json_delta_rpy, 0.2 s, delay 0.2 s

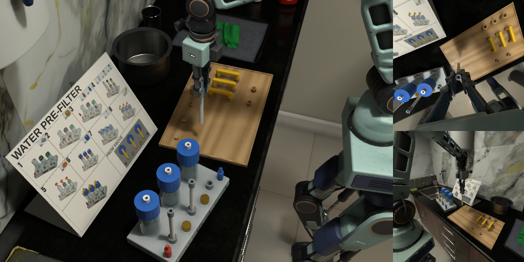R 510 1 233, 0 -2 -100, -36 -93 1, 14. Base. Camera 370 883 1082, 11 -65 -75, -98 -17 0

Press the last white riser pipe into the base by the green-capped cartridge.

{"arm": {"position": {"x": -17.1, "y": 57.0, "z": -3.8}, "grip": 0.00}}
